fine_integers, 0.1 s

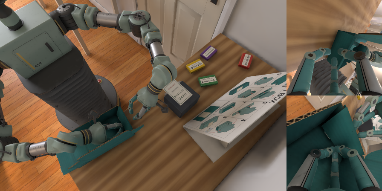R 587 71 16, 18 78 -60, 90 11 41, 0, tips 0 -3 145, 6 4 146, -4 5 146. L 599 159 57, -3 -68 -73, 69 -54 48, 21, tips 0 19 146, 16 -9 146, -16 -9 146. Base. Camera 854 57 804, -37 23 -90, 65 76 -7
58748,7092,1550,-14864,-20467,-11713,0,0,-344,14467,584,428,14648,-417,528,14637,59882,15934,5734,22570,8913,-3934,2115,0,1905,14649,1574,-921,14621,-1603,-909,14633,0,0,0

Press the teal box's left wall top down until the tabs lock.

58756,7214,804,-14911,-20498,-11583,3779,0,2008,12785,-2619,-1500,11639,2662,-1522,11638,59983,14435,4179,21937,9547,-4234,2206,0,1939,14618,1621,-961,14642,-1678,-909,14626,1,-10,-5
